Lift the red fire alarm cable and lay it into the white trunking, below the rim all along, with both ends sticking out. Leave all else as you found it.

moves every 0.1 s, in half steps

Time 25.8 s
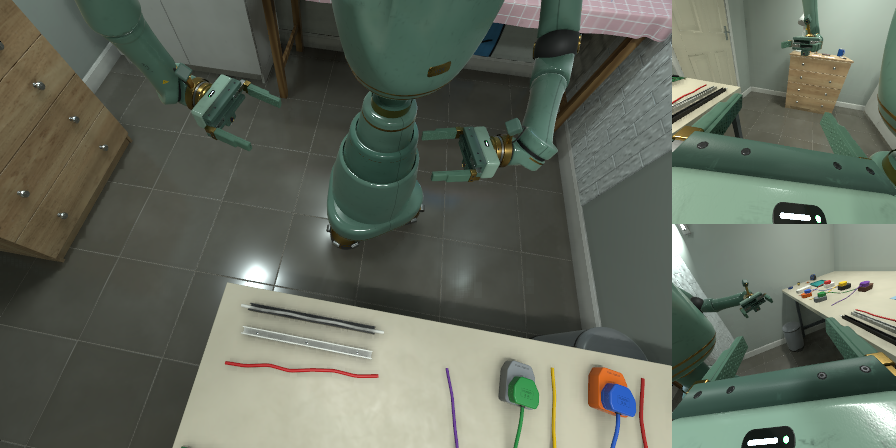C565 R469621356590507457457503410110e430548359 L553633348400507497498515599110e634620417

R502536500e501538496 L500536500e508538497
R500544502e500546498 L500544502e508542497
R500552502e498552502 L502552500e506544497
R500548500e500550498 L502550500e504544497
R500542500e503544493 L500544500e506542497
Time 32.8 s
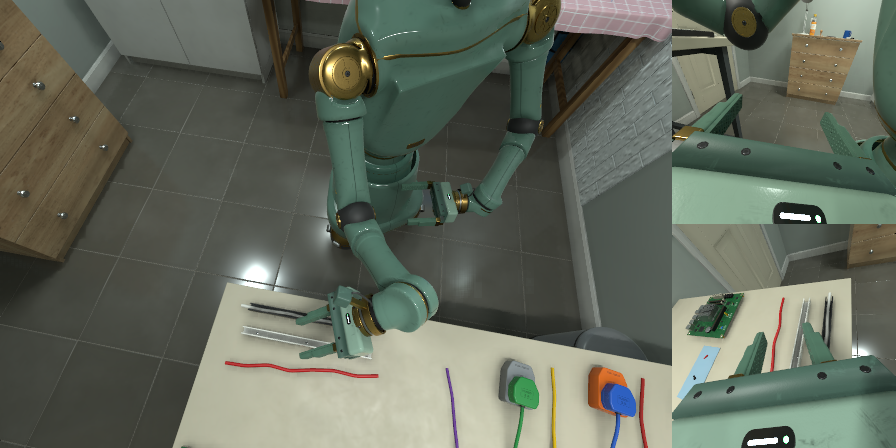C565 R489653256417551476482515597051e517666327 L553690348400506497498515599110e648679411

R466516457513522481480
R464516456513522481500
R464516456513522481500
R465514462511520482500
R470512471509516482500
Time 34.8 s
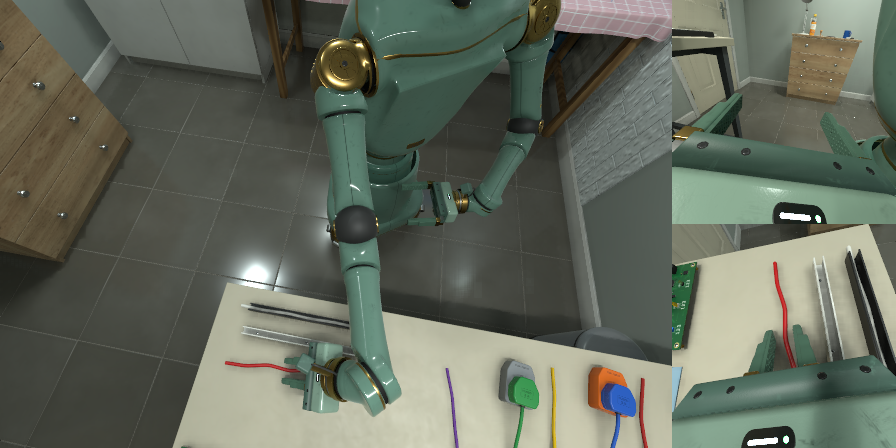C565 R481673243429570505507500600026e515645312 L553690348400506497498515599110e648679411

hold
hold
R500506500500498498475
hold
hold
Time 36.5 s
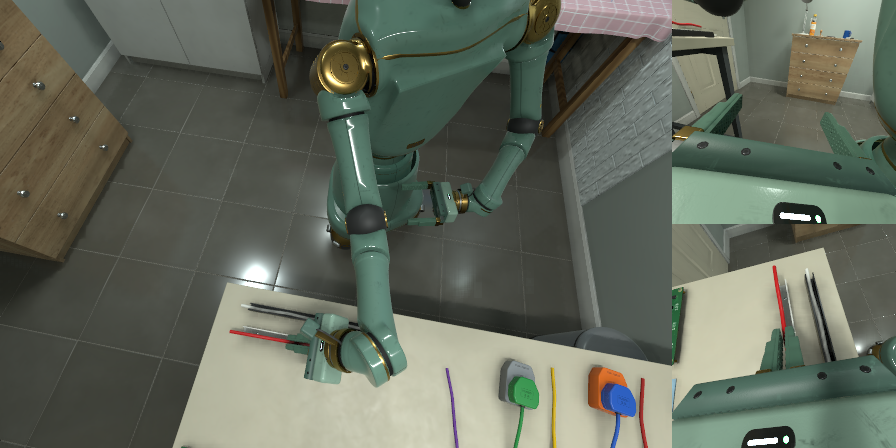C565 R483666256430570511515501599006e522654318 L553690348400506497498515599110e648679411

hold
R500500502500502500500
hold
hold
R501504504
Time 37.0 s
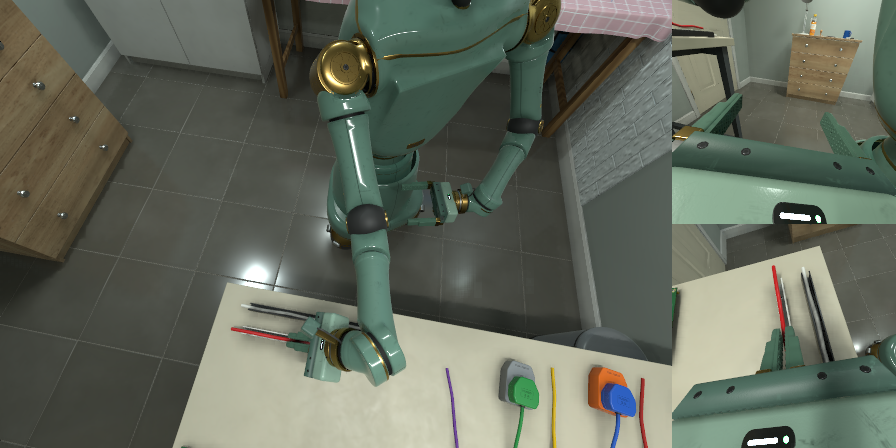C565 R483667257430570512517500599006e522654318 L553690348400506497498515599110e648679411

R499510506
R499512504
R500510502
R500506500
R500502500500500500510
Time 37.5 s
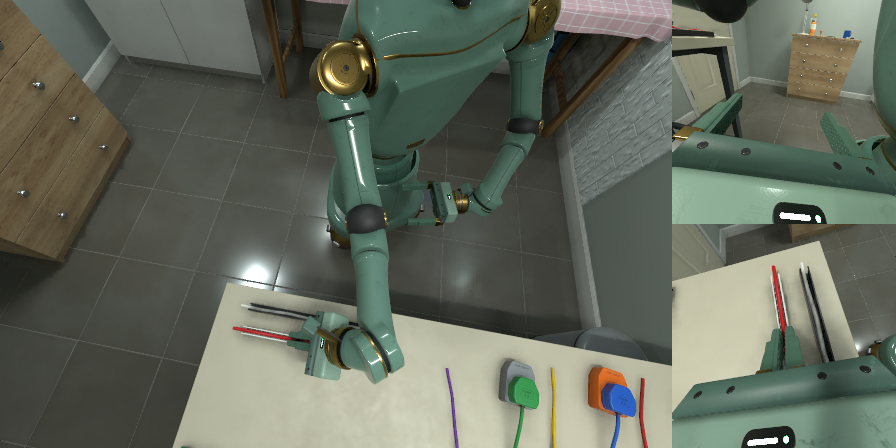C565 R483669257430570512517500599006e522656320 L553690348400506497498515599110e648679411

hold
R500500502
hold
hold
hold
R504474499
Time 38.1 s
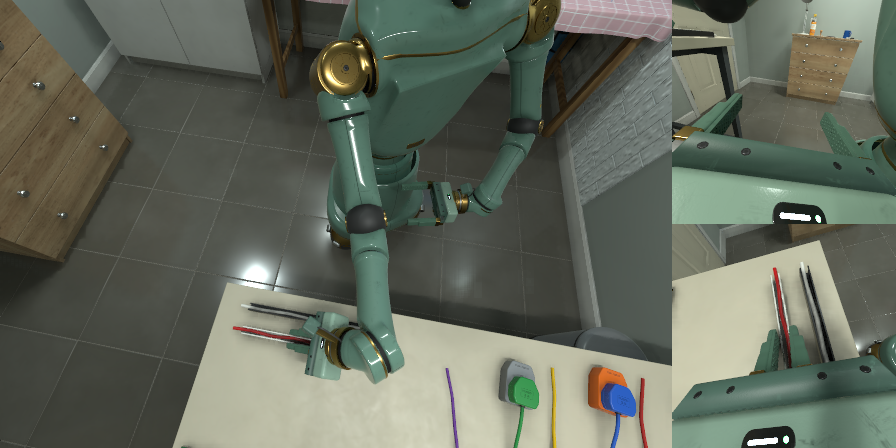C565 R483670257430570512517500599016e522656320 L553690348400506497498515599110e648679411

R515450493
R542440483
R564440472500500500540
R577442466500500500540 L500500500
R576446468500500500539
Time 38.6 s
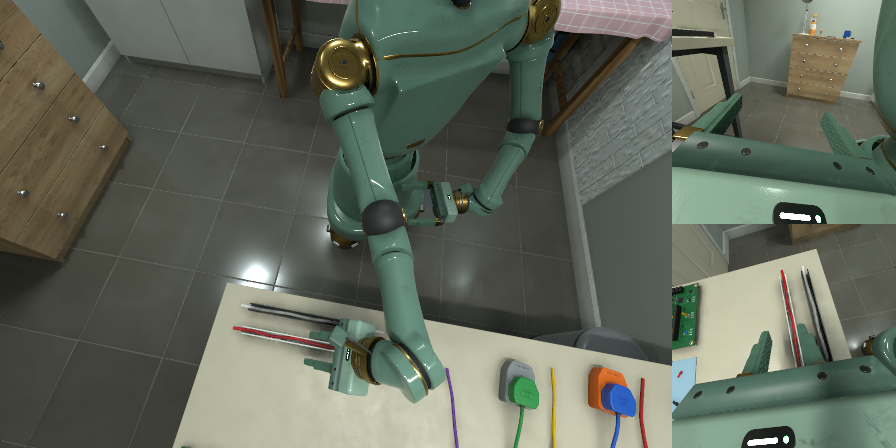C565 R496655252430570512517500599052e530640314 L553690348400506497498515599110e648679411

R564454472
R547464479
R525480490
R508494497
R500500500
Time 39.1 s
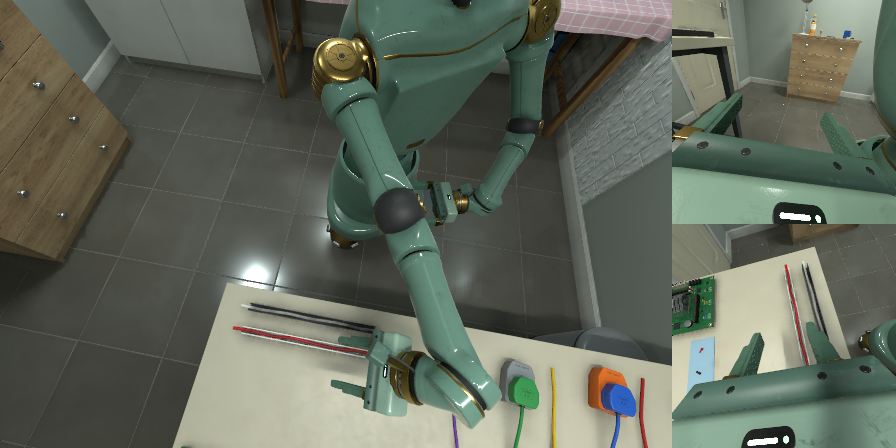C565 R506647247430570513517499599060e534625310 L553690348400506497498515599110e648679411

hold
hold
hold
hold
hold
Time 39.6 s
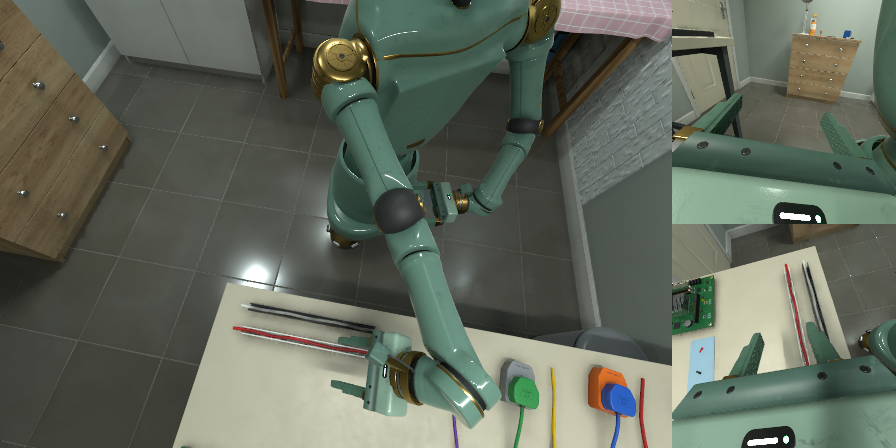C565 R506647247430571512517500599060e534626310 L553690348400506497498515599110e648679411

hold
hold
hold
hold
hold
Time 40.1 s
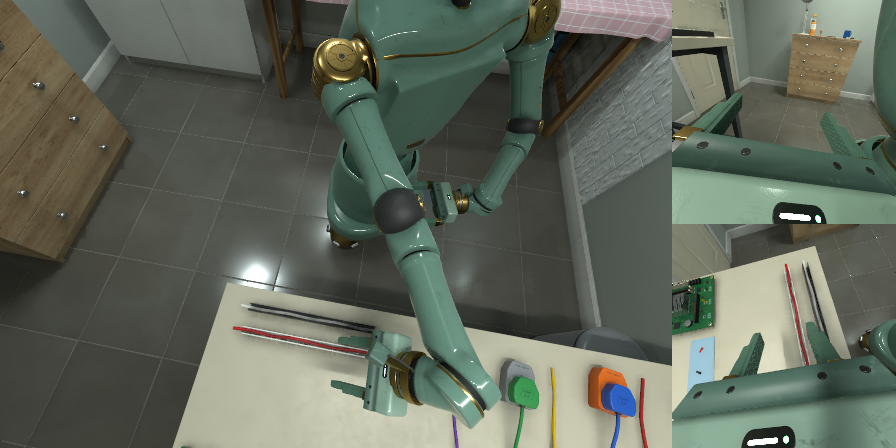C565 R506647247430571512517500599060e534626310 L553690348400506497498515599110e648679411

done
